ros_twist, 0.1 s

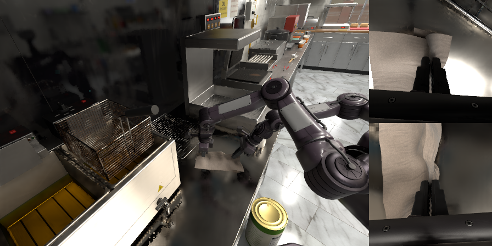R 485 287 31, 17 55 -82, 93 -37 -5, 3. L 543 440 28, 15 1 -99, 92 -37 13, 3. Camera -156 626 720, 83 -11 -55, -18 -98 -7

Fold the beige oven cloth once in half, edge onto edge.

right_twist: {linear: {x: 0.000, y: 0.000, z: 0.000}, angular: {x: 0.00, y: 0.00, z: 0.00}}
right_gripper: {position: 0.005}
left_twist: {linear: {x: 0.000, y: -0.006, z: 0.001}, angular: {x: 0.04, y: 0.15, z: 0.00}}
left_gripper: {position: 0.017}
